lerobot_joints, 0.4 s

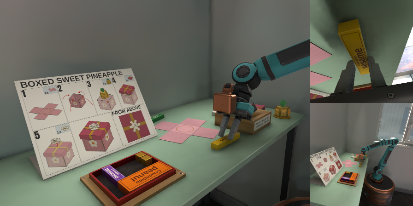R joints -27 -23 137 35 57 -83, 350 268 35, -3 53 -85, -100 -5 0, 25. Camera -58 865 335, 78 -57 -24, -60 -80 -5
{"j1.pos": -26.8, "j2.pos": -23.0, "j3.pos": 136.9, "j4.pos": 35.4, "j5.pos": 57.2, "j6.pos": -83.1, "grip.pos": 23}

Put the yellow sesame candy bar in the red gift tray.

{"j1.pos": -38.7, "j2.pos": -22.2, "j3.pos": 132.3, "j4.pos": 27.2, "j5.pos": 47.5, "j6.pos": -54.2, "grip.pos": 20}
